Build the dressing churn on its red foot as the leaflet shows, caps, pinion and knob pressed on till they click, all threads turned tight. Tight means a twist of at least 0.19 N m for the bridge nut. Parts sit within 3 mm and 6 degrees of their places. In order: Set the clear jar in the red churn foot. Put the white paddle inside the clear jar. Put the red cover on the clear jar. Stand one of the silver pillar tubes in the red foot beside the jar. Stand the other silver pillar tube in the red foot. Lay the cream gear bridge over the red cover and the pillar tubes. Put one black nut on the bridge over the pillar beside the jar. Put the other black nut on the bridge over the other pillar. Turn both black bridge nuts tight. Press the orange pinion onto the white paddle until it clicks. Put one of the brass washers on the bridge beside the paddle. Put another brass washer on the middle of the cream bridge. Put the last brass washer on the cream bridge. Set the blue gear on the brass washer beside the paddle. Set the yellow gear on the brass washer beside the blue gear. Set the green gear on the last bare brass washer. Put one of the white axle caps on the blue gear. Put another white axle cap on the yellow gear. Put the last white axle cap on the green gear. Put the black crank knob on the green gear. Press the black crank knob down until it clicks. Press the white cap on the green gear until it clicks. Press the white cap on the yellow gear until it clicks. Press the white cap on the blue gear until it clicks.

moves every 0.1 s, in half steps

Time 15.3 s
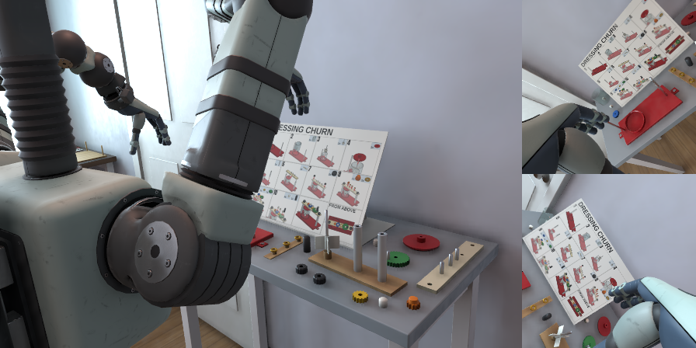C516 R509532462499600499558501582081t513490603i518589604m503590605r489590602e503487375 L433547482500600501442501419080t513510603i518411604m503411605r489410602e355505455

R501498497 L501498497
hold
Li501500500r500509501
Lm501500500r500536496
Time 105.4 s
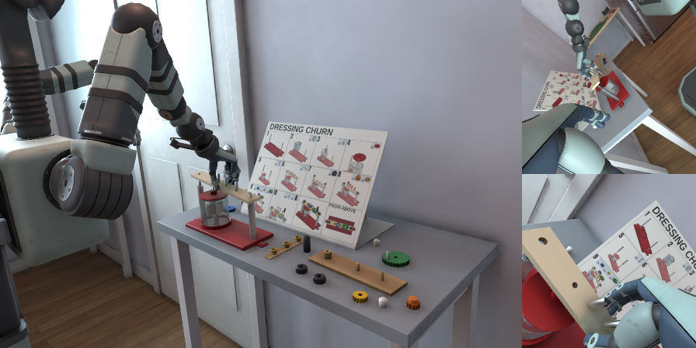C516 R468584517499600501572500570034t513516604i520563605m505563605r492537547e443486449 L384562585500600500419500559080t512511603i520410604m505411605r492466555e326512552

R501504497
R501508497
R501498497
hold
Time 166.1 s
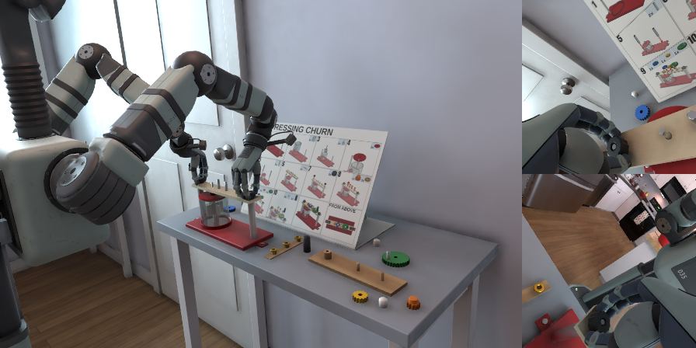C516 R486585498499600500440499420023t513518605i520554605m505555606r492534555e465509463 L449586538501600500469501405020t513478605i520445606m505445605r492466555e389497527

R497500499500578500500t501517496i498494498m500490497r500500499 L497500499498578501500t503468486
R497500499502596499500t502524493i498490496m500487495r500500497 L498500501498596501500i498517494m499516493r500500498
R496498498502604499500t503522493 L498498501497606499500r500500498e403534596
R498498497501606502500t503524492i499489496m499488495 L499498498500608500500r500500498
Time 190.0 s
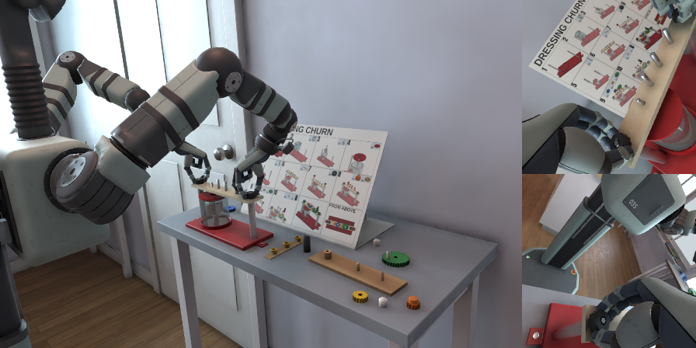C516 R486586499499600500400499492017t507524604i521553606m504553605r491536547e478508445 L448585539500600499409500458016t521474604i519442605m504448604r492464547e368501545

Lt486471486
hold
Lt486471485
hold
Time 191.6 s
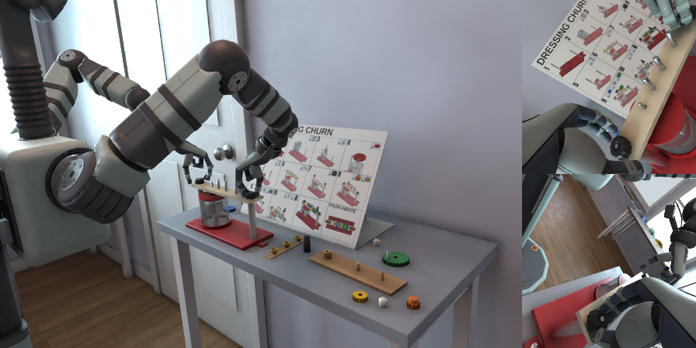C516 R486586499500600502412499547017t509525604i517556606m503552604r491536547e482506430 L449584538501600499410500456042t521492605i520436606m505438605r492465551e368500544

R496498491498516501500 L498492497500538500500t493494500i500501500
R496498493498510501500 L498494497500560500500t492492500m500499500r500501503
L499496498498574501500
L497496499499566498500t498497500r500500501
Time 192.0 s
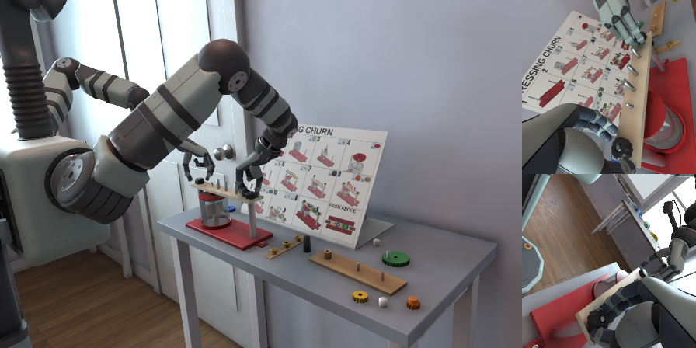C516 R486586499500600502414499551017t509525604i517556606m503552604r491536547e482505428 L449583538500600499400500500035t513485605i520437606m505437605r492466555e361505550

R498498497500500500500 L498498497502476499500
hold
hold
Rt511531484i501477491m501496498 L497498495
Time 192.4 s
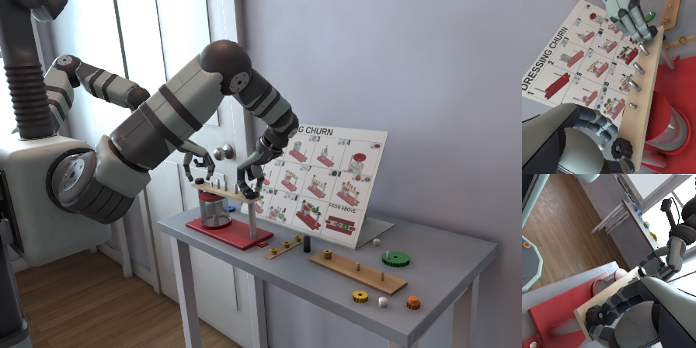C516 R487586500500600502414499552013t513526604i516556606m504548602r491536547e482506429 L449583538500600499401500483034t513484605i520437606m505437605r492466555e362503549

hold
R492498491498506501500
R489500488498518501500t509531485i495474490m500498500
R488498486498528501500
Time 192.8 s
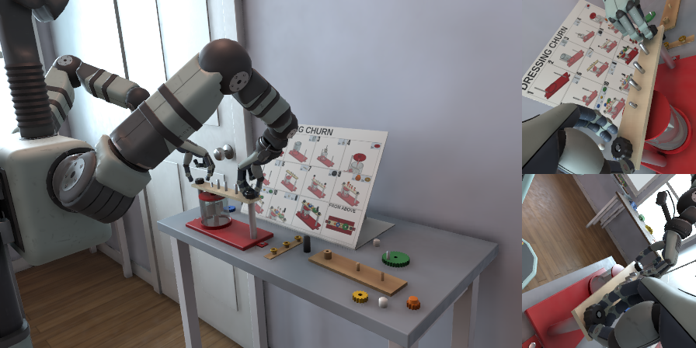C516 R487586500500600502420499560012t513526604i519556606m504545601r491536547e482505427 L449584538500600499401500483034t513484605i520437606m505437605r492466555e362503549

R489498488498532501500i495474489m500501501
R489500491499532503500i500475490m500499500
R488498489499528503500t504529486i502480493m500495497
R486498490498520501500
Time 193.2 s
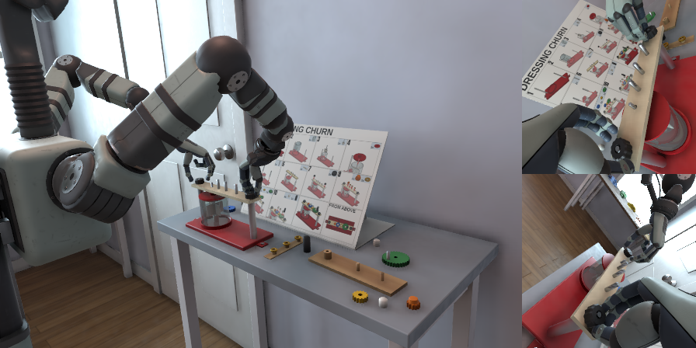C516 R488586500500600503436498576008t509529603i518556606m504544601r491536547e482504421 L449583538500600499401500483034t513484605i520437606m505437605r492466555e362503549

hold
Rt510526487i499478491
Rt511529486i498475490m500494498
hold
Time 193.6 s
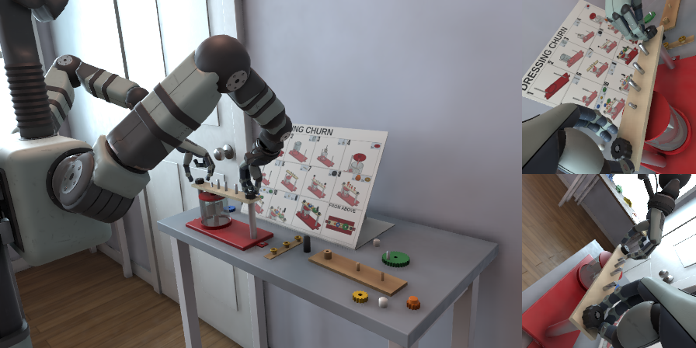C516 R488585501500600503438498578000t506536601i521554606m504542601r491536547e482504420 L449584538500600499401500483034t513484605i520437606m505437605r492466555e362503549

Rt508514495i498485496m500498500
Rt502497501i499499500m500500499
R487498484t501494501i499503500m500501499
Rt502494501i499503500m500501499
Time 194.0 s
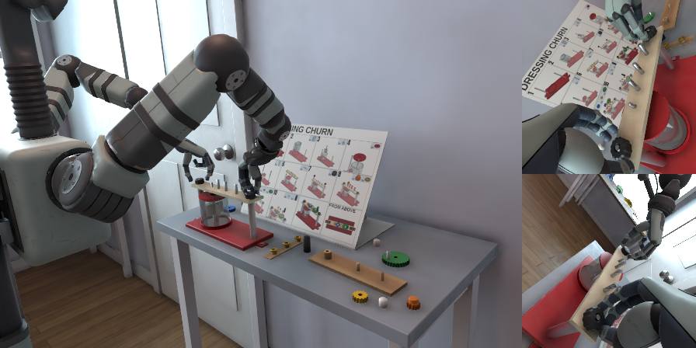C516 R487585500500600503438498578006t504532601i520557607m504545601r491536547e481504420 L449583538500600499401500483034t513484605i520437606m505437605r492466555e362503549

Rm500501499
Rt504497501i499501500m500501500
Rt503495501i499504500m500503500
Rt506489501i500506498m501511502r500499503
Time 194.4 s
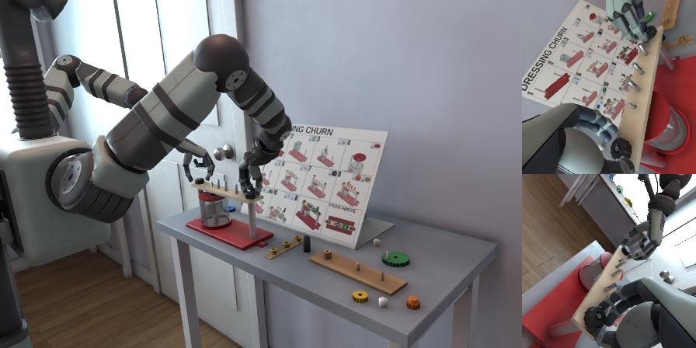C516 R488585500500600503438498578015t507526603i519560607m504547601r491536547e481504420 L449583538500600499401500483034t513484605i520437606m505437605r492466555e362503549

R488500493t507485501i500507498m501518503r500498505
Rt505490501i501503499m501520503r500498506
Rt502496501i501500500m502514502r500499505
Rt500501501m501502501r500500504 L499500503
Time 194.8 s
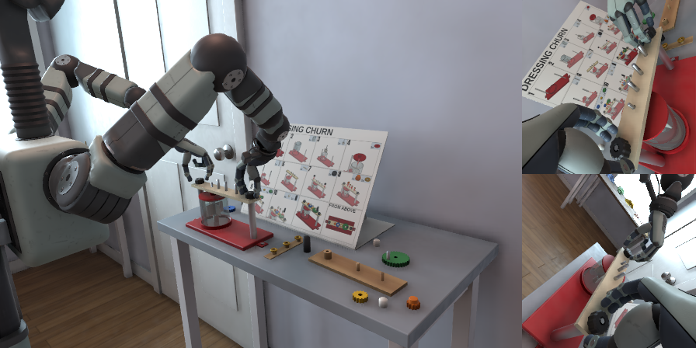C516 R486585499500600502437498578039t512515604i520564605m505568605r492534554e481504420 L448583538500600499401500483034t513484605i520437606m505437605r492466555e363503549

Rm500496501 L501502504
R497500499t500501500i500499500 L499502503501500497500
R492498496497500499500 L497502502
R488498493496500501500t500502500i500498500m500498500 L496502501i500501500
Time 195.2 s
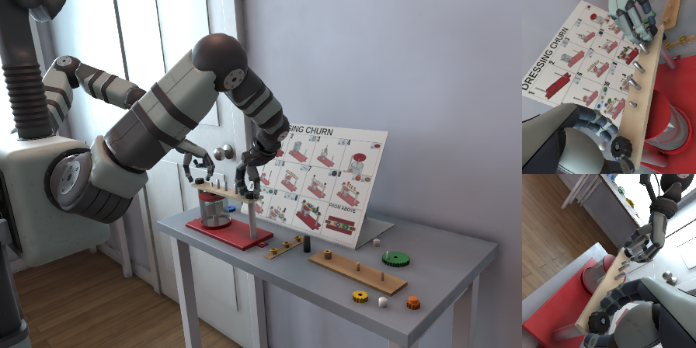C516 R486585499500600501437499577034t512516604i520563605m505563605r492534555e481504421 L449584538501600500401501483034t513484605i520437606m505437605r492466555e362504549

Ri500499500 L497502499t500492499i500505499m500504499r500500499
R494500499t501512498i500495499m500494498r500500499 L497504499t500499500i500502500m500501500r499500500
Rt500501500i500499500m500498500r500499500 L499504498t500495499i500504499m500503499
L499502498t500502500i500499500m500500501r500500501
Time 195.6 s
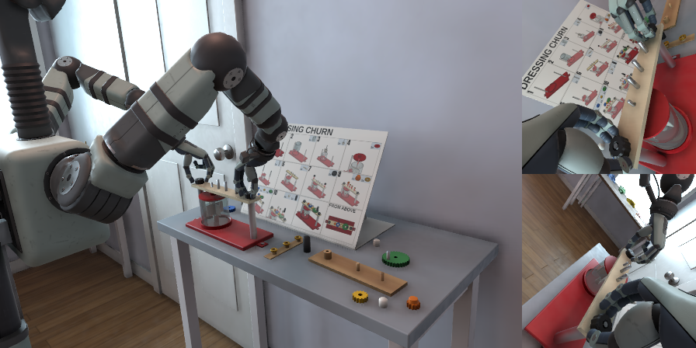C516 R485586498499600500437500578026t513521604i520559605m505559604r492534555e481503421 L449585538501600500401501483028t513481604i520440605m505439605r491466555e362504550

R497500499t500497501m500502501r500500501 L497500499
Rt500499500m500499500 Lt500501500i500500501
Rt500504500i500497500m500495500 L497500499t500496500i500504500m500504500
Rt500506500i500496500 Li500505500m500506499
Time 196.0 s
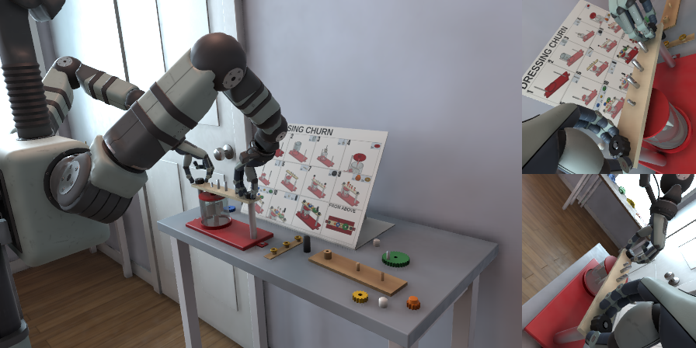C516 R485586498499600500437500577026t513520605i520559605m505557605r492534556e481503421 L448585539501600500401501483025t513480604i520442606m505441606r492466556e363504550

Ri500496500m500495500 Lt500496500i500506499m500506499
Rt500499500i500496500 Lt500501500i500501500m500505500
Ri500496500m500500499 Lt500497499i500502499m500501499
Ri500496500 Lt501483495i499508498m500507497r500500498
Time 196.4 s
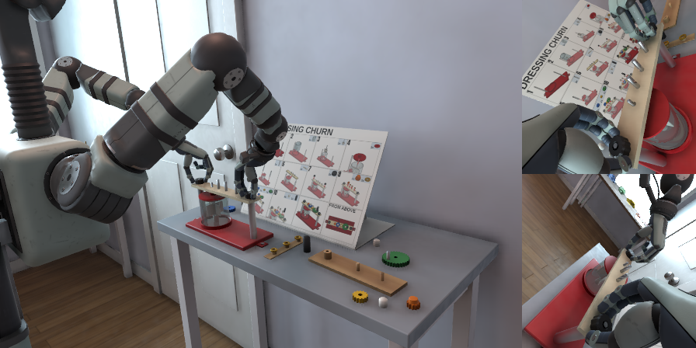C516 R485586498499600500437500577023t513519605i520554605m505556605r492534556e481503421 L449585539501600500401501483022t513479604i520444605m505444605r492466556e363504550

Ri500496500 Lt502475492i498512496m500510495
Ri500496500 Lr500500497
Ri500496500m500501500 Li498512496m500510496
Ri500495500 Lt504479492i499513496r500500498
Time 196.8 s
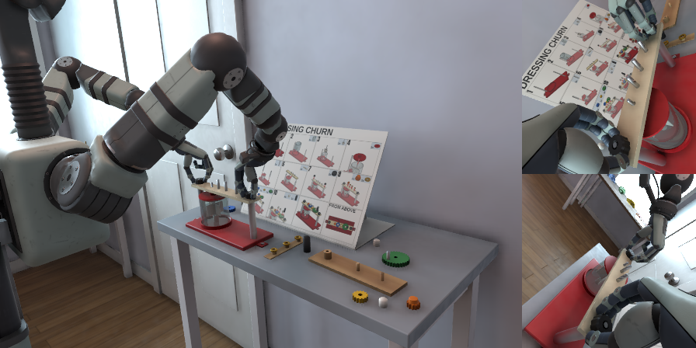C516 R485586498499600500437500577022t513519605i520550605m505557605r492534556e481503421 L448585539501600500401501483019t512476604i520444605m505445605r492466553e363504550

Rt500505499i500499499m500499500 Lr500500498
Rt501515497i499495498m500495499r500500498 Lr500500498
Rt501518495i498494497m500493498
Ri498493497r500500497 Lr500500498
Rt501519494i498491497m500492497 Lt504475491i497514496m499512496r500500498
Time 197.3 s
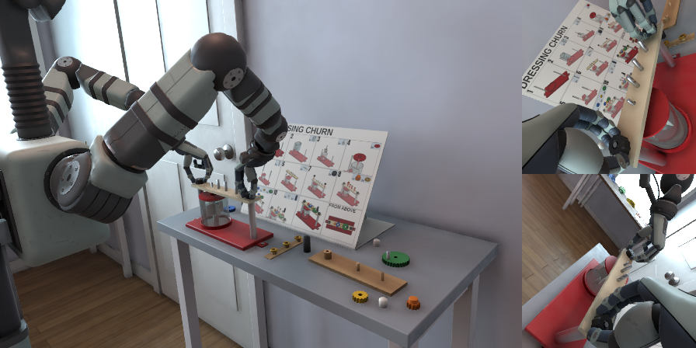C516 R485586498499600500437500577017t513523604i519550605m505556605r492534553e481503421 L448585539501600500401501483019t512476604i521444605m505446605r492466550e363504550

Rt501522493i498489496m499490496r500500498 Lt505473489i497515495m499513495
Rt502525491i498488495m499488495r500500498 Lr500499498
Rt502528488i498486494m499487494r500500498 Lt504478492i498512496m500510495
R500498500500502500500t503531486i498485493m500486493r500500498 L499498498500502500500t505474490i498515495m500512495
R500498500500518500500m500486494r500500498 L499498498500518500500t505471487i498516494m500513493r500499499
R498498501500538500500t502530487i497486494r500500498 L499498498500538500500t506469487i498517494
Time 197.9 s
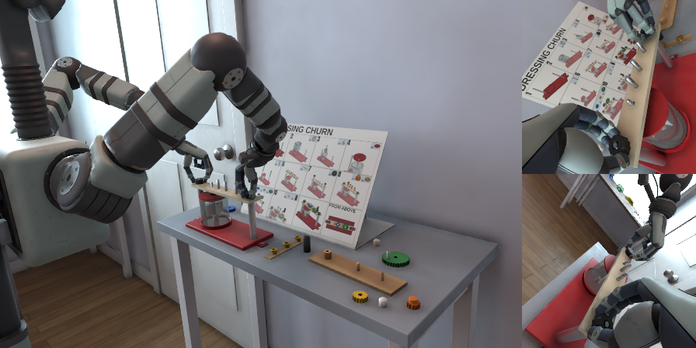C516 R485586498499600500441500581015t513524604i521548604m505555604r492534550e481503420 L449585539501600500401501488018t512476604i520445605m504446605r492465548e362505550

R498496501500544500500r500501498 L499498498500544500500
R500496500502542499500 L498498497499542498500t503470486m501512494
R500498500502534499500i497489495m500485493r500501499 L498498494499536498500
R501498502502528499500 L498498494500528500500t499471487i497519493
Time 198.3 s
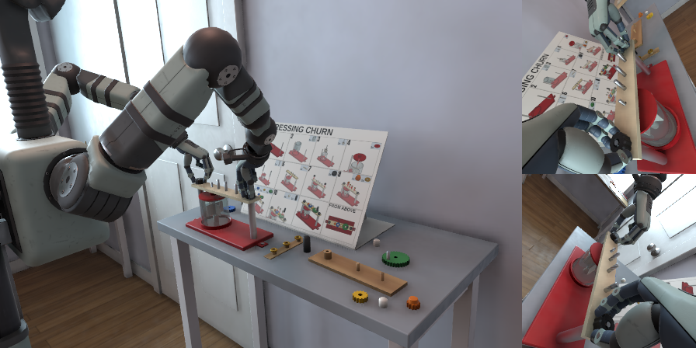C516 R484586498499600500466500594015t508524604i521546604m505556605r492535548e479501415 L449585540502600499401502517017t518475604i520443606m504448604r492464547e359508553

R503496501500518500500t509530487i497490496r500501499 L499498491500518500500
hold
Rt511530487i497491496m498483492 Lt496471487i498520493
Rt505530486i497488495m498480491
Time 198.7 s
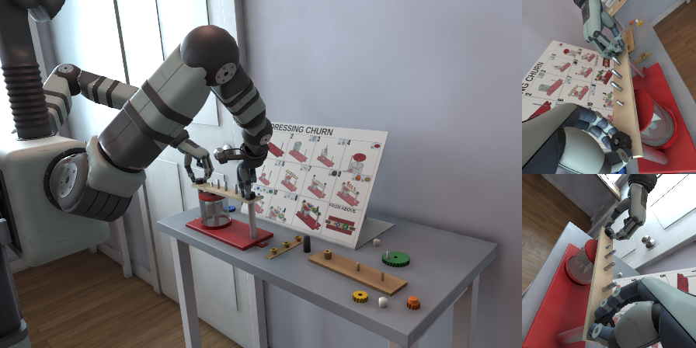C516 R484586498499600499473500596006t518531602i519544603m505555604r492536547e479501415 L449585540502600500403502523017t518475604i519443606m505448604r492464547e359509554

Rt499521490i498491496m499483493 Lt497476490i499518494m500509496
Rt496499501i499497499m501495498 L498496489t498489497i500508498m500504499
Rt496488504i500501500m502504501 Lt501500500i499500500m500499500
R509496492t496487504m501505501 L498496489t500501500i499500500
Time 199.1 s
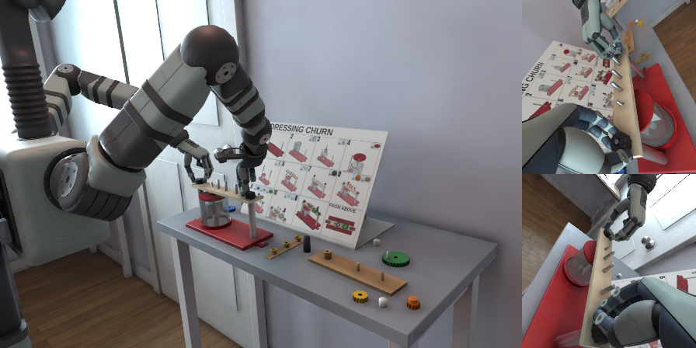C516 R484586499499600500473500596000t521539599i520546605m504553604r492536547e479501415 L449585540502600499403502524019t518476604i520441606m504447605r492464547e359509554

Ri500500499m501505500 L499494491t500501500i499500500
R507498493t494489503m501503500 L498494494i500499500m500500499
R506498494t494487503i500502499m501503500 Lt500502499i500498499m500499499
R507498496500480500500t492482503i500508500m501506500r500499502 Lt499506499i500494499m500495499r500501502
